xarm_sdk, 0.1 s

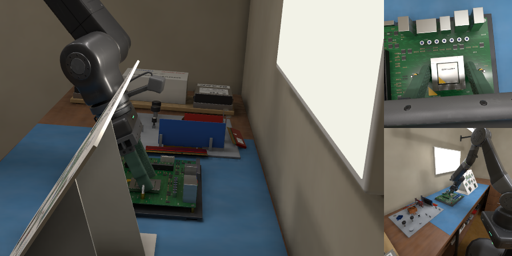R 430 -423 799, 39 -27 -88, -56 -83 0, 57. Base. Camera -111 -1315 1171, 56 79 -26, 83 -56 7
arm.set_servo_cartesian([430.2, -423.0, 798.7, 180.0, -28.1, -34.3])
arm.set_gripper_position(437)
base.move(0.0, 0.0, 0.0)

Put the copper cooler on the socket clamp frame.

arm.set_servo_cartesian([430.5, -421.8, 817.7, 180.0, -27.9, -34.3])
arm.set_gripper_position(515)
